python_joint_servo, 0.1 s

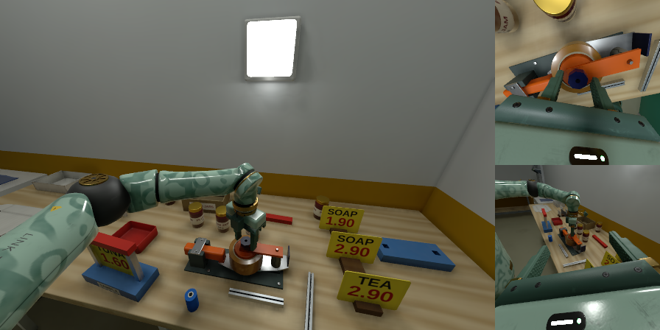R joints -3 48 49 133 -80 84 -73, 359 -298 1152, 49 86 -14, 85 -44 28, 110. L joints 100 21 -97 81 -119 100 0, 549 89 927, 0 -1 -100, -49 -87 1, 50. Torso joints 288. Base. Camera 177 16 1356, 89 16 -42, 18 -98 0
right.servo_j([-0.056, 0.834, 0.859, 2.319, -1.394, 1.465, -1.269])
right.gripper.move(0.110)
left.servo_j([1.751, 0.358, -1.694, 1.410, -2.071, 1.746, -0.004])
left.gripper.move(0.050)
torso.move(0.288)
base.move(0.000, 0.000, 0.000)

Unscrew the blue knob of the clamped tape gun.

left.servo_j([1.783, 0.360, -1.742, 1.416, -2.012, 1.692, -0.470])
